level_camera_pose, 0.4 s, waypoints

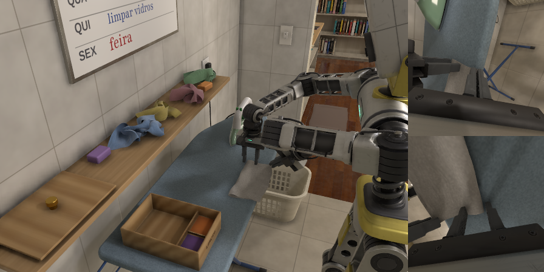R 171 759 1118, 0 100 0, -92 0 39, 38. L 258 759 1088, -55 70 46, 66 70 -28, 2. Base. Camera 1653, -1 50 87, 100 2 0
R543690529500600500408500539038 L565690522445570546566570472002 B500500500

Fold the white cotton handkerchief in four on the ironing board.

R543691529501600500408501539038 L565690522445570546566570472004
